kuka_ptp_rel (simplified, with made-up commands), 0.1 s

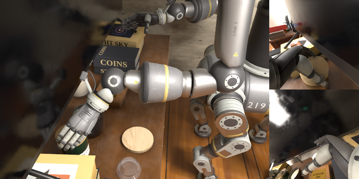R joints 15 23 -25 129 -5 -8 86, 530 -17 251, 35 90 -25, 94 -34 10, 81, tips 13 -10 103, 18 89 104, 3 90 105, -11 90 102, -24 88 86. L joints 37 12 12 102 -22 -54 90, 659 418 115, 54 -2 -84, -19 -98 -10, 77, tips 14 12 103, 19 -72 106, 4 -83 106, -10 -81 103, -23 -74 92. Torso joints 45. Camera 403 858 643, 11 -78 -62, -99 -14 0

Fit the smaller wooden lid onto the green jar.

R: PTP_REL {A1 -0.02, A2 -0.03, A3 -0.02, A4 -0.08, A5 -0.01, A6 0.03, A7 -0.01}
L: PTP_REL {A1 -0.07, A2 0.06, A3 -0.15, A4 -0.50, A5 -0.20, A6 0.40, A7 0.42}
L: GRIP(62.5)
